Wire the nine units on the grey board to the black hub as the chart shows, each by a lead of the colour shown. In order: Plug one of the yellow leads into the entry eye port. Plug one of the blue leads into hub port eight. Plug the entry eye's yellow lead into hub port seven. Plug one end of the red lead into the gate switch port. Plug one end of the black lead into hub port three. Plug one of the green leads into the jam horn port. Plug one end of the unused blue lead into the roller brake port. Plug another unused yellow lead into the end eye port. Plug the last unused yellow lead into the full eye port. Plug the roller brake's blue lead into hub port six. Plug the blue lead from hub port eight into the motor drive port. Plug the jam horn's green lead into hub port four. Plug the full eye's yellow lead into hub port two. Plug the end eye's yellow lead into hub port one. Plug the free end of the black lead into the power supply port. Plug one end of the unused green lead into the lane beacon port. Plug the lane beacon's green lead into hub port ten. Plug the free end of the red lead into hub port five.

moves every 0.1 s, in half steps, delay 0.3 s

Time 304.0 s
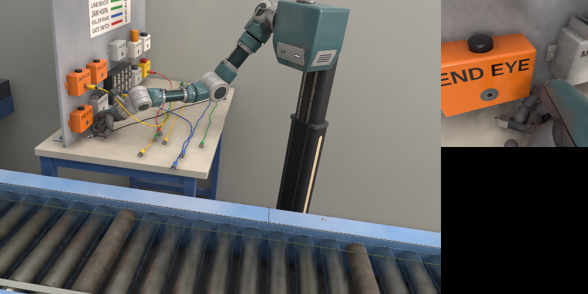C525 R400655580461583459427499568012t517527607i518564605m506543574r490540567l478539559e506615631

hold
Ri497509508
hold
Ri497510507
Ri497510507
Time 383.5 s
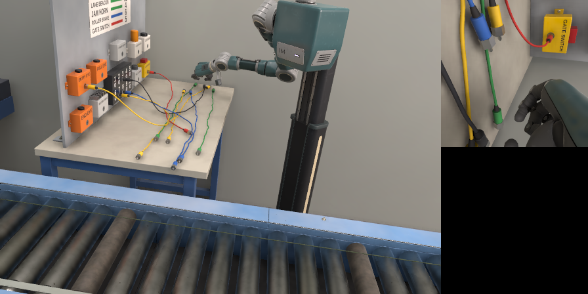C525 R489645759500565576400499500013t517527606i518566608m506544574r490540566l478539560e589604690

hold
hold
hold
hold
hold
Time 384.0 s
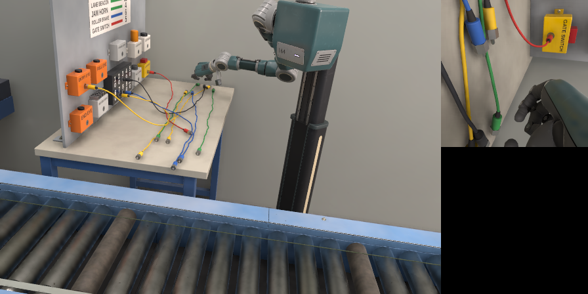C525 R489645759500565576400499500013t517527606i518566608m506544574r490540566l478539560e589604690

hold
hold
hold
hold
hold
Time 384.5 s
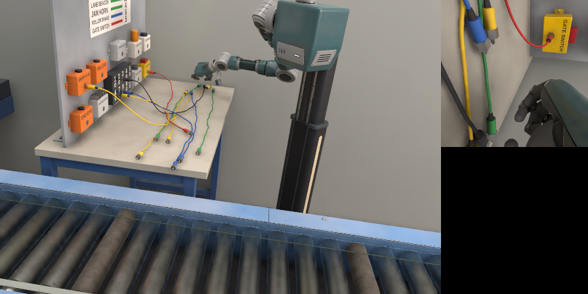C525 R489645759500565576400499500013t517527606i518566608m506544574r490540566l478539560e589604690

hold
hold
hold
hold
hold
